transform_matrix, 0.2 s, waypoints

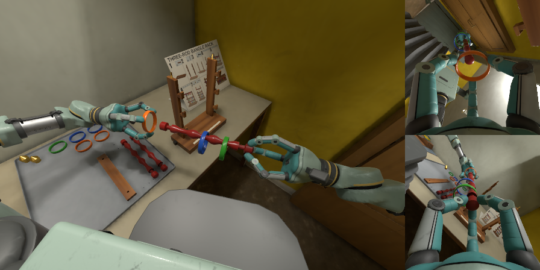R 343 -59 248, 16 99 4, 95 -16 26, 20, tips 0 -18 145, 15 9 146, -16 9 146. L 389 253 245, 0 -100 5, 98 1 18, 63, tips 0 39 146, 34 -20 146, -35 -19 146. Base. Head 12 48. Camera 101 17 553, 65 14 -75, 21 -98 0
right matrix: -0.266 0.951 0.157 0.343 0.003 -0.162 0.987 -0.059 0.964 0.263 0.041 0.248; gripper: 0.020; thumb: 0.000 -0.018 0.145; index: 0.015 0.009 0.146; middle: -0.016 0.009 0.146
left matrix: 0.182 0.983 0.003 0.389 -0.047 0.011 -0.999 0.253 -0.982 0.182 0.048 0.245; gripper: 0.063; thumb: 0.000 0.039 0.146; index: 0.034 -0.020 0.146; middle: -0.035 -0.019 0.146
base: 0.000 0.000 0.000
head: 0.210 0.838

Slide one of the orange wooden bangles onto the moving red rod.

right matrix: -0.264 0.952 0.157 0.343 -0.006 -0.164 0.986 -0.059 0.964 0.260 0.049 0.248; gripper: 0.005; thumb: -0.001 -0.002 0.137; index: -0.007 -0.002 0.132; middle: 0.003 -0.004 0.134
left matrix: 0.186 0.983 0.000 0.376 -0.041 0.008 -0.999 0.182 -0.982 0.186 0.042 0.242; gripper: 0.048; thumb: 0.000 0.031 0.144; index: 0.023 -0.014 0.144; middle: -0.024 -0.013 0.144
base: 0.000 0.001 0.000
head: 0.207 0.838
